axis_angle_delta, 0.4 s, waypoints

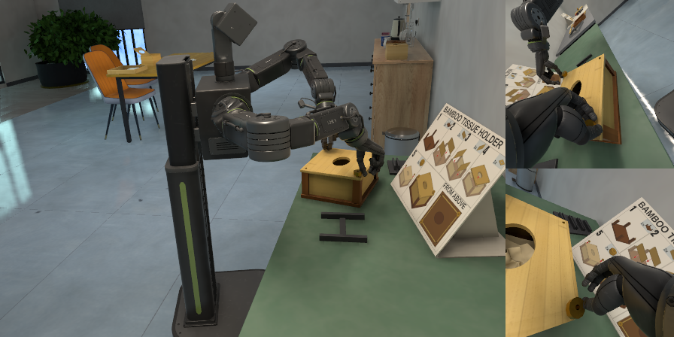R 452 -260 108, -1 0 -100, 95 32 -1, 14, tips 7 27 103, 20 53 106, 5 53 105, -8 34 56, -18 33 50. L 375 -18 109, 0 3 -100, -6 100 3, 10, tips 17 -28 104, 19 -48 103, 5 -53 104, -8 -34 49, -18 -33 44. Base. Camera 111 -1396 592, 1 93 -37, 100 -3 -6

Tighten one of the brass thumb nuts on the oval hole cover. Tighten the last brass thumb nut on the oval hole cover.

right position: 0.1 0.3 0.1; rotation: 0.00 -0.02 -1.00 42.8; gripper: 3.5; thumb: 0.9 -1.4 0.1; index: 0.0 0.9 0.0; middle: 0.0 0.9 0.0; ring: 0.0 0.0 0.0; little: 0.0 0.0 0.1
left position: 0.2 0.0 0.1; rotation: -0.04 0.02 -1.00 43.2; gripper: 1.1; thumb: 0.0 0.1 0.0; index: 0.0 -0.1 0.0; middle: 0.0 -0.1 0.0; ring: 0.0 0.0 0.0; little: 0.0 0.0 0.0
base: 0.0 0.0 0.0
